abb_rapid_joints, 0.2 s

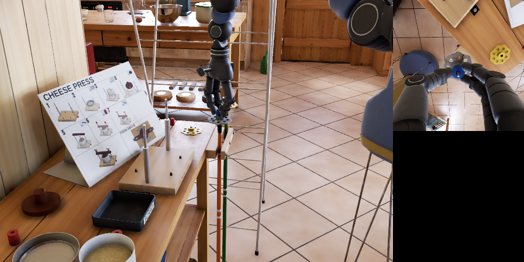R joints 16 119 -30 138 -62 10 -142, 374 -576 142, -1 0 -100, 1 -100 0, 16, tips 0 -24 176, 15 15 178, -15 15 178. Torso joints 638. Base. Camera 1031 536 630, -42 -82 -40, -89 46 -1
MoveAbsJ [15.6,118.8,-29.9,138.2,-62.3,9.6,-141.6], vmax, fine, tool0;
g_MoveTo 15.9;
Set_thumb [0.0,-23.5,176.0];
Set_index [15.2,14.8,178.2];
Set_middle [-15.2,14.9,178.0];
Set_torso [637.9];
Set_base [0.0,0.0,0.0];

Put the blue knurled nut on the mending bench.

MoveAbsJ [15.7,119.2,-30.2,138.4,-61.6,9.8,-164.1], vmax, fine, tool0;
g_MoveTo 1.1;
Set_thumb [0.0,-6.2,169.5];
Set_index [15.2,-0.3,172.4];
Set_middle [-15.2,0.2,172.1];
Set_base [-0.1,0.2,0.0];
